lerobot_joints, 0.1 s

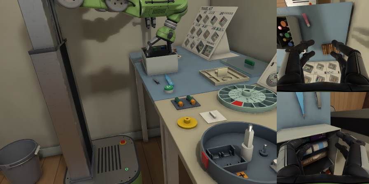R joints -16 -13 80 19 130 148 -38, 382 -72 884, -47 2 -88, -88 6 47, 73, tips 18 -45 147, 18 44 147, -18 44 147, -18 -45 147. L joints 15 -31 90 54 62 -150 -48, 440 291 995, 0 -1 -100, 8 100 -1, 45, tips 19 30 147, 18 -30 146, -18 -31 146, -18 31 147. Torso joints 773. Base. Camera 167 -1030 1147, 10 91 -41, 98 -16 -11
{"right_j1.pos": -15.9, "right_j2.pos": -12.6, "right_j3.pos": 79.9, "right_j4.pos": 18.9, "right_j5.pos": 129.5, "right_j6.pos": 147.7, "right_j7.pos": -38.5, "right_grip.pos": 58, "right_thumb_x.pos": 18.3, "right_thumb_y.pos": -44.9, "right_thumb_z.pos": 146.7, "right_index_x.pos": 18.4, "right_index_y.pos": 43.9, "right_index_z.pos": 146.6, "right_middle_x.pos": -18.4, "right_middle_y.pos": 43.7, "right_middle_z.pos": 146.5, "right_ring_x.pos": -18.4, "right_ring_y.pos": -44.6, "right_ring_z.pos": 146.9, "left_j1.pos": 14.7, "left_j2.pos": -31.1, "left_j3.pos": 90.2, "left_j4.pos": 54.1, "left_j5.pos": 61.7, "left_j6.pos": -149.6, "left_j7.pos": -47.9, "left_grip.pos": 35, "left_thumb_x.pos": 18.9, "left_thumb_y.pos": 30.5, "left_thumb_z.pos": 146.6, "left_index_x.pos": 18.4, "left_index_y.pos": -30.2, "left_index_z.pos": 146.5, "left_middle_x.pos": -18.4, "left_middle_y.pos": -31.0, "left_middle_z.pos": 146.3, "left_ring_x.pos": -18.4, "left_ring_y.pos": 31.0, "left_ring_z.pos": 146.9, "t1.pos": 773.0, "forward.pos": 0.0, "left.pos": 0.0, "turn_left.pos": 0.0}

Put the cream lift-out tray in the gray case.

{"right_j1.pos": -15.9, "right_j2.pos": -14.3, "right_j3.pos": 88.3, "right_j4.pos": 14.3, "right_j5.pos": 125.2, "right_j6.pos": 153.1, "right_j7.pos": -42.6, "right_grip.pos": 58, "right_thumb_x.pos": 18.3, "right_thumb_y.pos": -44.4, "right_thumb_z.pos": 146.6, "right_index_x.pos": 18.4, "right_index_y.pos": 43.8, "right_index_z.pos": 146.6, "right_middle_x.pos": -18.4, "right_middle_y.pos": 43.7, "right_middle_z.pos": 146.5, "right_ring_x.pos": -18.4, "right_ring_y.pos": -44.5, "right_ring_z.pos": 146.9, "left_j1.pos": 14.7, "left_j2.pos": -31.2, "left_j3.pos": 90.2, "left_j4.pos": 54.2, "left_j5.pos": 61.7, "left_j6.pos": -149.6, "left_j7.pos": -47.9, "left_grip.pos": 35, "left_thumb_x.pos": 18.9, "left_thumb_y.pos": 30.6, "left_thumb_z.pos": 146.6, "left_index_x.pos": 18.4, "left_index_y.pos": -30.4, "left_index_z.pos": 146.5, "left_middle_x.pos": -18.4, "left_middle_y.pos": -31.2, "left_middle_z.pos": 146.3, "left_ring_x.pos": -18.4, "left_ring_y.pos": 31.0, "left_ring_z.pos": 147.0, "t1.pos": 773.0, "forward.pos": 0.0, "left.pos": 0.0, "turn_left.pos": 0.0}
